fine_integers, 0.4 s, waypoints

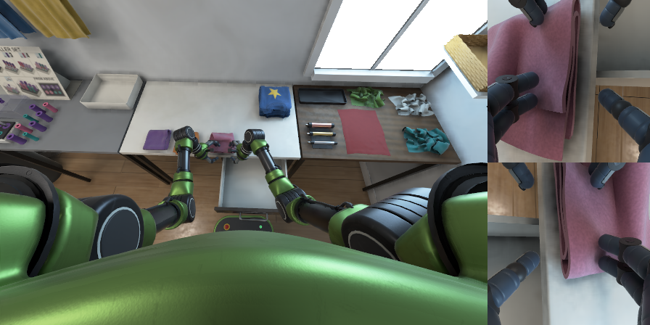R 537 67 798, 41 52 -75, 89 -2 46, 57, tips 0 -38 146, 12 37 147, -12 37 147. L 538 158 798, 37 -54 -75, -89 3 -46, 58, tips 0 38 145, 12 -37 147, -12 -38 146. Base. Head 0 66. Camera 94 1 1640, 41 0 -91, 0 -100 0
53718,6701,79817,-19280,-21668,-10862,5717,0,-3774,14558,1151,3654,14681,-1152,3652,14667,53807,15830,79769,18562,-22040,10725,5816,0,3803,14518,1152,-3659,14656,-1151,-3787,14600,0,0,0,-12,11492

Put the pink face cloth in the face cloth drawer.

50533,6737,78199,-18183,-23747,-16613,5749,0,-3840,14552,1152,3678,14680,-1151,3672,14666,50660,15788,78108,17374,-24056,16493,5796,0,3830,14520,1152,-3695,14660,-1152,-3592,14681,18,7,0,-14,11492
